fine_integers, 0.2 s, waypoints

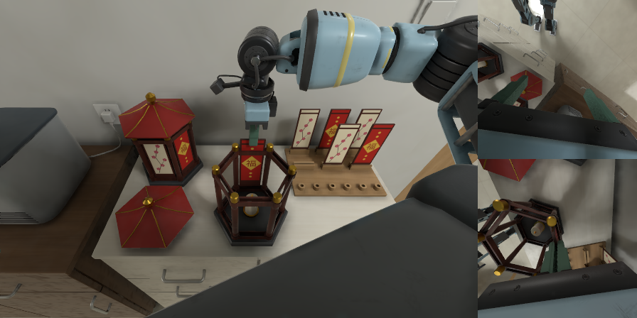R 469 -222 233, 0 0 -100, 92 -38 0, 4. L 270 226 372, 0 0 -100, 0 100 0, 110. Base. Head -23 46. Camera 108 -31 579, 64 -27 -72, -39 -92 0
46851,-22165,23333,-26109,-17407,-12,371,26971,22595,37165,29,-31397,-35,11000,0,0,0,-3962,7979

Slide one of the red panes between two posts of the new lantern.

46794,-22142,22117,-26110,-17406,2,1,26961,22617,37178,28,-31395,-33,11000,-10,-4,0,-3940,7974
